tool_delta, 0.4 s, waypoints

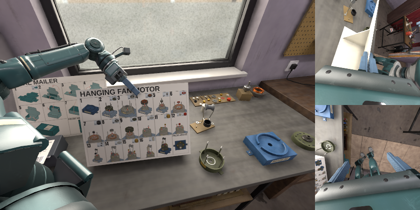R 395 239 37, 0 100 0, 57 0 -82, 110. L -81 287 454, 69 66 -29, 11 -49 -86, 3. Base. Camera 574, 0 61 79, 100 0 0

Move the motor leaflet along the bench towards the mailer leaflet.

R500500500 L480482523500499499501 B500500500
